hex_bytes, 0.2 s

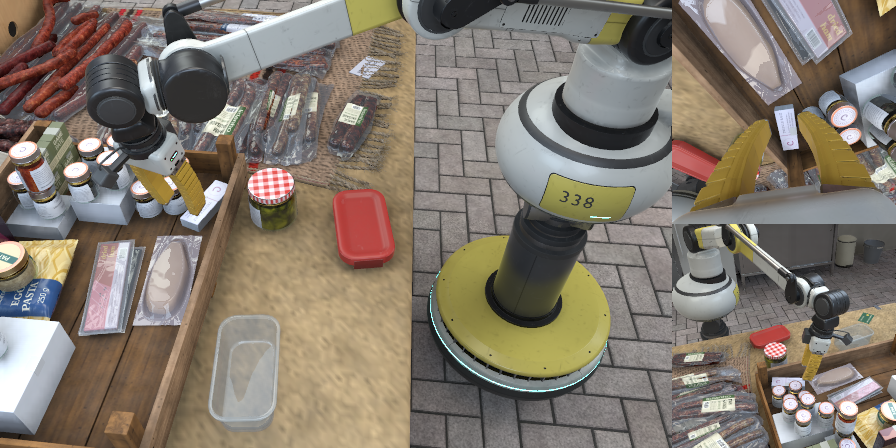R -262 683 682, 11 98 19, -91 2 41, 43. Camera 769, 0 73 68, 100 0 0

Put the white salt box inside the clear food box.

8198008668008008009E5
